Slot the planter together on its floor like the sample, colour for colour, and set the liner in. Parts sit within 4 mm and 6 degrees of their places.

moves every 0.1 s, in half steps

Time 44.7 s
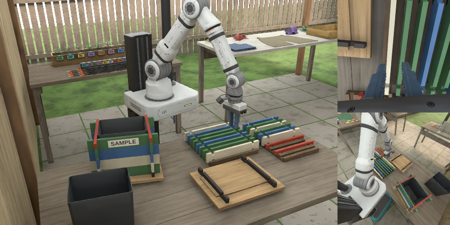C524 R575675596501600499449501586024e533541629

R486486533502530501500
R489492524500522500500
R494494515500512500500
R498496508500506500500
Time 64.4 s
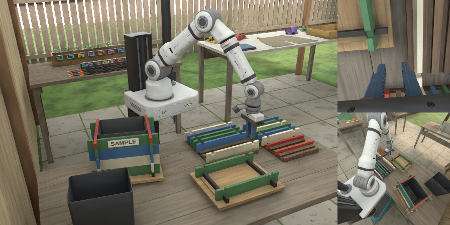C524 R596684586500600500462500592023e547555623

R584492564
R583494566
R583494566
R584492564
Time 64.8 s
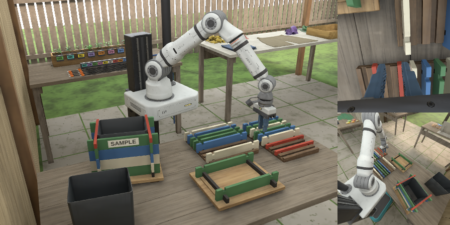C524 R611683599500600500462500592023e555559631

R582492563
R582492563
R584492564
R580492563
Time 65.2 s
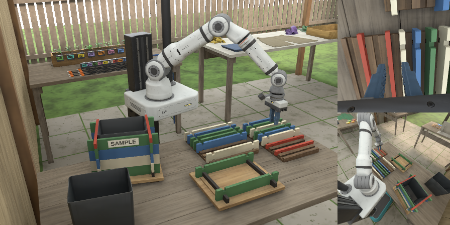C524 R631681614500600500462500592023e563564639

R571494556
R558494544
R539496530500500500500
R522498517
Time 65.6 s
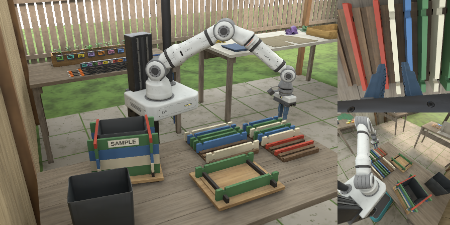C524 R644680624500600500462500592023e569570645

R510498507
hold
hold
R498510499
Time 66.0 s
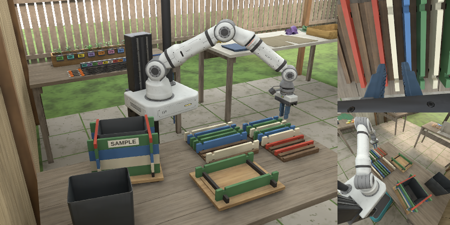C524 R645680625500600500462500592023e569571645

R498520499
R498536499
R500550500
R500562500
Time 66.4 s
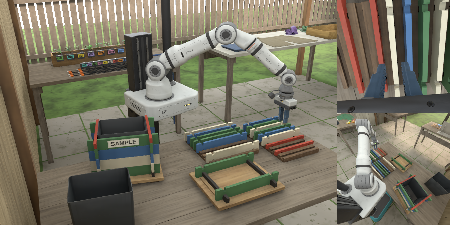C524 R645687625500600500462500592023e571575645

R500570500
R498568499
R500562500
R500550500
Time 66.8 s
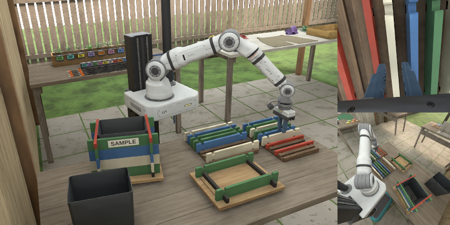C524 R645702625500600500462500592023e575584644

R500538500
R500522500
R500512500
R500504500
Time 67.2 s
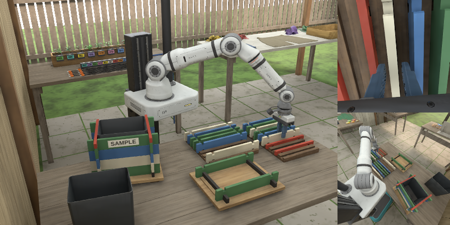C524 R645707625500600500462500592023e577588643

hold
hold
R500498500500500500477
hold
hold
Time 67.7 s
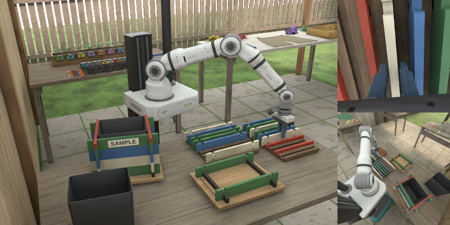C524 R645708625500600500462500592013e577588643

hold
hold
hold
R499488502
R499472502
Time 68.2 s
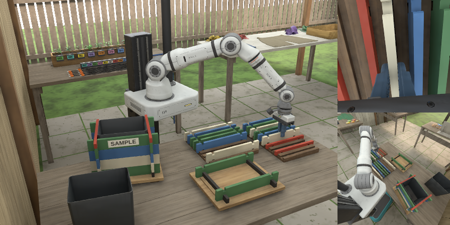C524 R645706625500600500462500592011e577587643

R500448500
R499428498
R490416491500496500500
R480418484500492500500
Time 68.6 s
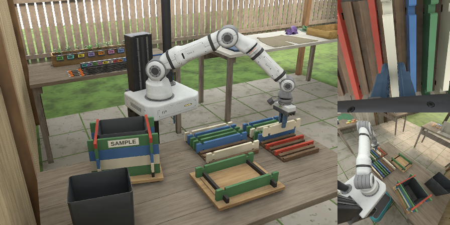C524 R644691624501600500460501592011e573578644

R461436468500486500500
R447458451500478500500
R433480437500470500500
R423490428499466502500
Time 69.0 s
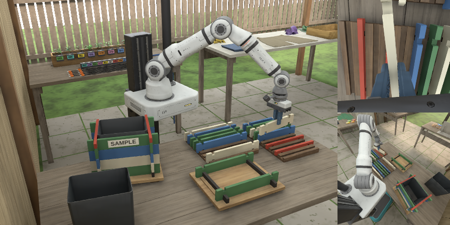C524 R632683613501600500444501583011e565567639

R420494425499466502500
R419496427499466502500
R417496426500464500500
R419496427500464500500
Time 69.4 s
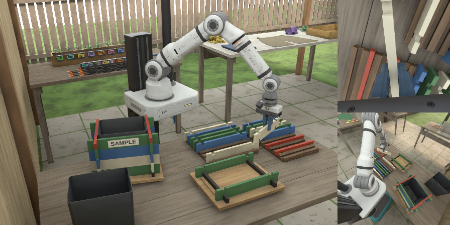C524 R615682596501600500425501566011e556560630

R419496427499464502500
R420494425499464502500
R418494424500466500500
R418496424500466500500
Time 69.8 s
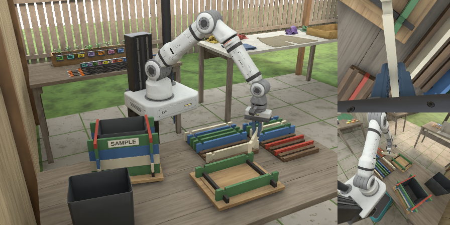C524 R597682580501600500410501544011e547557621

R419496427500464500500
R419496427499464502500
R419494427499466502500
R419494427499466502500
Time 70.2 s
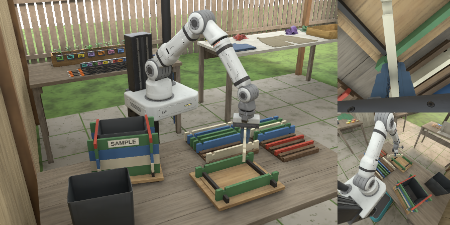C524 R580681564500600500402500520011e537555613

R420496425500464500500
R420496425498464499500
R420496425498464499500
R419494427500464500500
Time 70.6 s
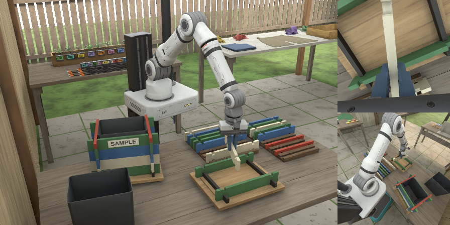C524 R563680548501600499400501493011e528555605

R419496427499466502500
R419496427499466502500
R428496433500468500500
R439496443500472500500
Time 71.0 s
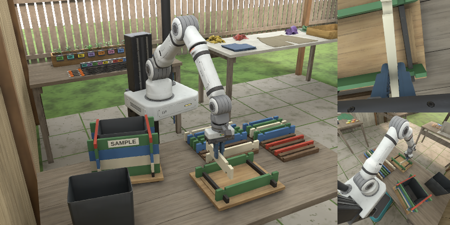C524 R547679533501600500405501469011e519558597

R455496460498480501500
R471498477498488501500
R488498490
R497500497
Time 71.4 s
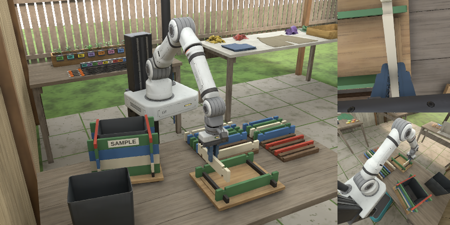C524 R542679528500600499408500462011e515559594

hold
hold
R500506500
R500516500
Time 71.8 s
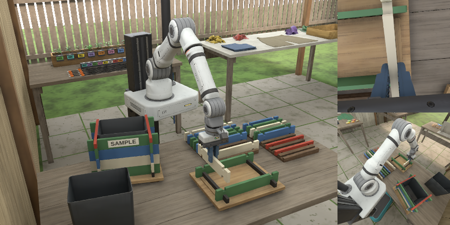C524 R542680528500600499407500462011e515560594

R500530500
R500538500
R500542500
R500540500
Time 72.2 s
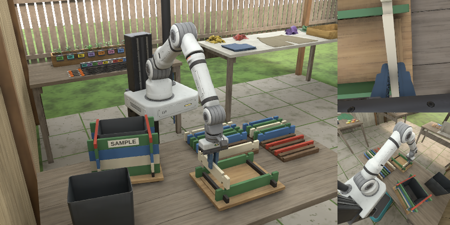C524 R542688528500600499407500462011e516564591

R499536502
R499528502
R500524500
R500522500
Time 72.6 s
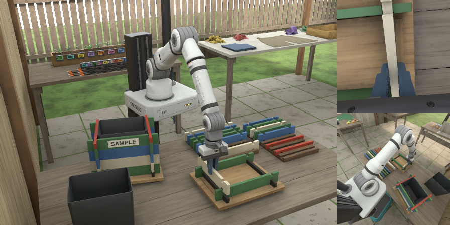C524 R542695528500600499407500462011e518568588

R500518500
R499516502
R500512500
R500506500
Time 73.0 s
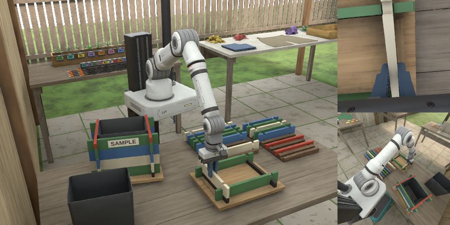C524 R542698528500600499407500462011e518570587

R500502500
hold
hold
R500500500
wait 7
R500500500500500500513
hold
hold
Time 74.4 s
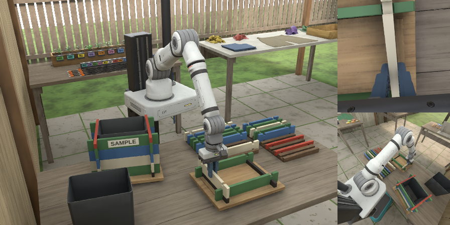C524 R542698528500600499407500462017e518571587

hold
hold
hold
R500496500
R500486500
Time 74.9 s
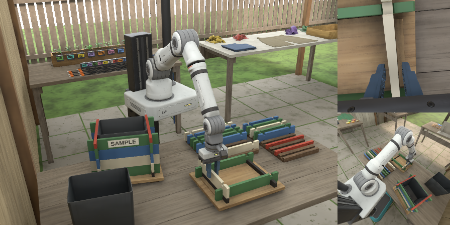C524 R542698528500600499407500462024e518570587

R499474502
R503452505500498500500
R509438513500494500500
R521436527500490500500
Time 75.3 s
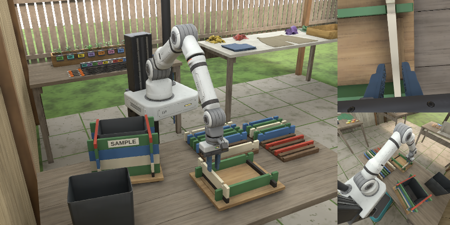C524 R543689529500600499408500460024e517564591

R535448545502484501500
R552470565502476501500
R563488578500470500500
R568496588500468500500
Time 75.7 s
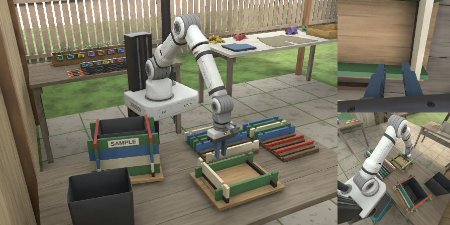C524 R551682540500600499414500448024e522556600

R570496589500466500500
R570498589502466499500
R568500588502466499500
R568498588500466500500
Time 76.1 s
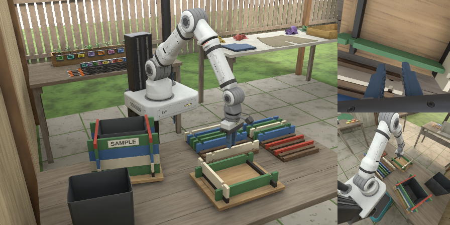C524 R567681561500600500432500427024e530552610

R570498589500468500500
R570498589500468500500
R571498587501466498500
R570498589502466499500
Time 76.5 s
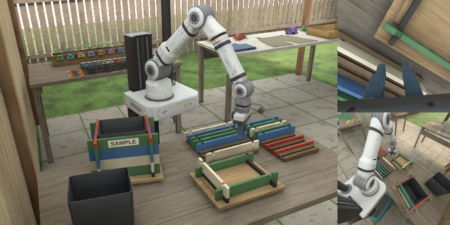C524 R582681580500600499452499412024e538550620

R570498589502466501500
R570498589500468500500
R568498588500468500500
R568498588501466498500
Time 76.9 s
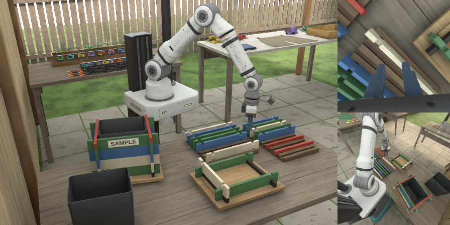C524 R595680597500600499472499404024e546550631

R570500589502466499500
R570500589502466501500
R571498587500468500500
R568498588500468500500
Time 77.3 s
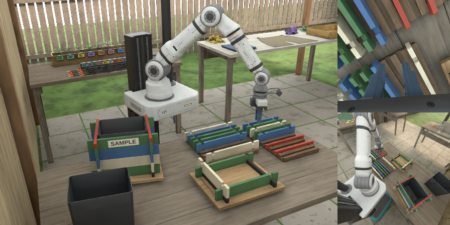C524 R612680618500600500500500400024e554553641

R568498588501466498500
R570500589501466498500
R569500586502468501500
R561498578502470501500
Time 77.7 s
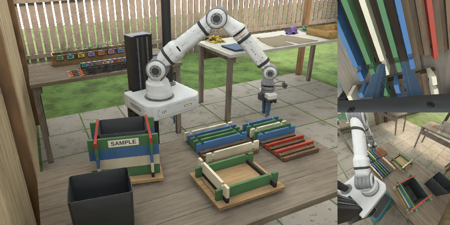C524 R627680638500600500524500403024e561557652

R552498565501476498500
R537498546501482498500
R521500529500490500500
R509500511500496500500
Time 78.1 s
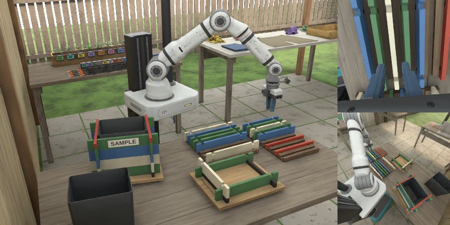C524 R635680648500600500538500407024e565561657

hold
hold
hold
R500508500
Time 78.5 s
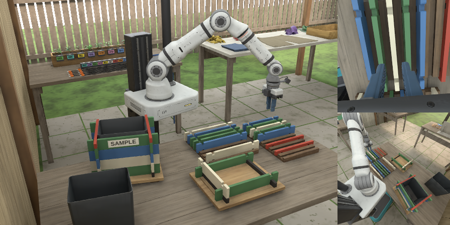C524 R635680649501600500538500408024e565561658

R500518500
R499536502
R499550502
R500564500
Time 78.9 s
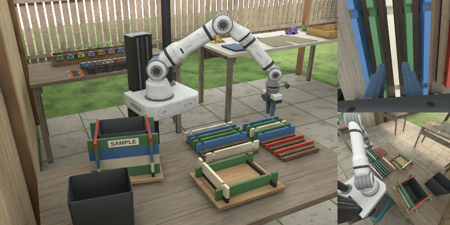C524 R635689649500600500538500407024e568565657

R500570500
R500568500
R500560500
R500550500
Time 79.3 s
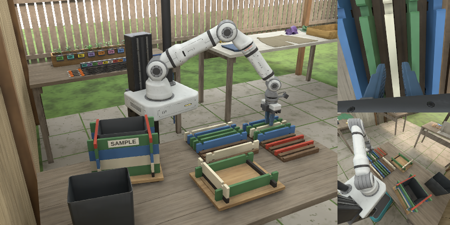C524 R635701649500600500538500407024e573574657

R500538500
R500524500
R500512500
hold
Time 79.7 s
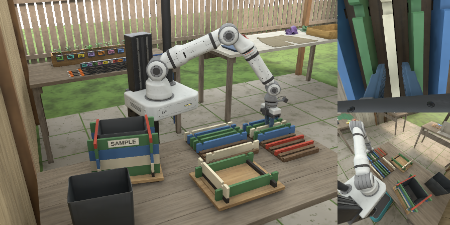C524 R635707649500600500538500407024e575578656

hold
R500500500500500500476
hold
hold
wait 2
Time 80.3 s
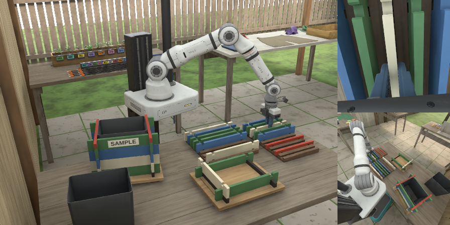C524 R635708649500600500538500407012e575578656

hold
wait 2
R498488499
R498472499
R500446500
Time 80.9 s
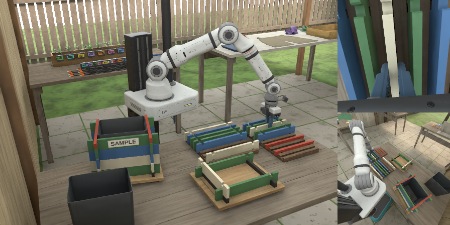C524 R635705649501600500538500407011e574576656

R500426500
R496416493500504500500
R491418481500508500500
R484436462500518500500
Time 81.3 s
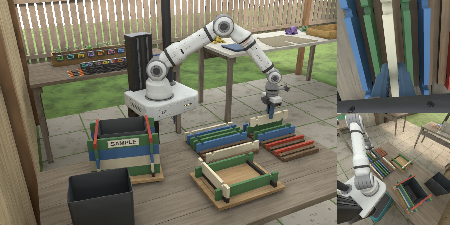C524 R635691648501600500536499407011e568565656

R477456443502526501500
R471476429502532501500
R467486420499536502500
R464492417498538501500
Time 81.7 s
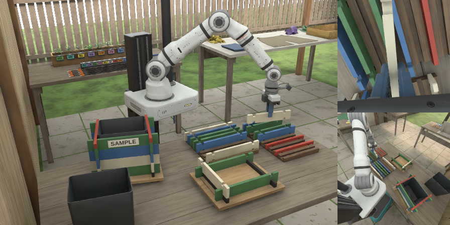C524 R629682633501600500513500401011e562560649

R464492417500538500500
R466492417500538500500
R466492415500538500500
R466492417499538502500
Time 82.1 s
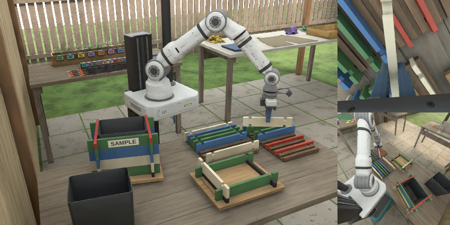C524 R622681615501600500485501401011e558558639

R464490417499538502500
R466490417498538499500
R466492417498538499500
R466492417500538500500
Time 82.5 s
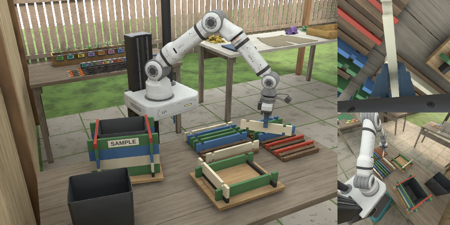C524 R614679597500600500458500409011e553558630

R466492417500538500500
R466492417500538500500
R466492417500538500500
R466496417500538500500
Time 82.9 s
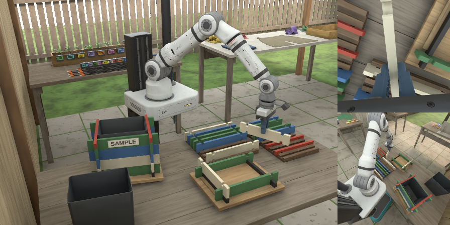C524 R607677579501600501434501425011e549559621

R464498417498538501500
R464498417498538501500
R467500420500538500500
R469504427500534500500
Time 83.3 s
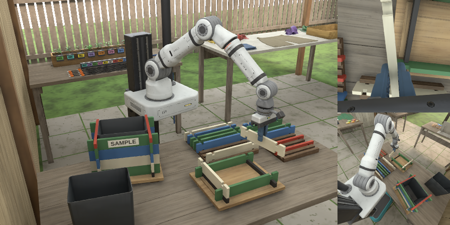C524 R600677561500600500415500447011e545563612

R475506436500528500500
R479508457500520500500
R487508473498514499500
R495504488
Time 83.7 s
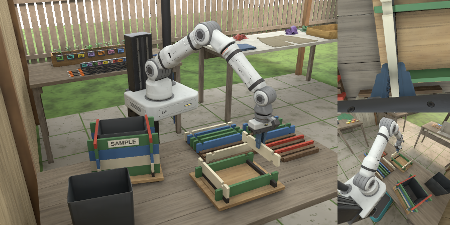C524 R595679550501600500408501461011e543566606

hold
hold
R500506500
R500516500
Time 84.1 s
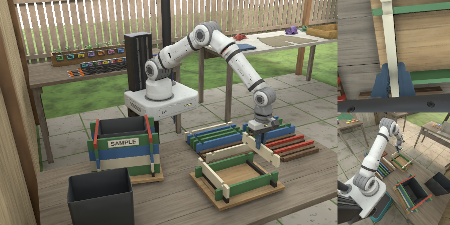C524 R595680550501600500408500462011e543567606

R500530500
R499538502
R499542502
R500542500
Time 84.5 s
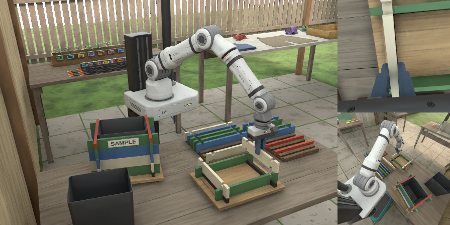C524 R595687550500600500408500462011e545571604

R500534500
R500528500
R499522502
R499522502
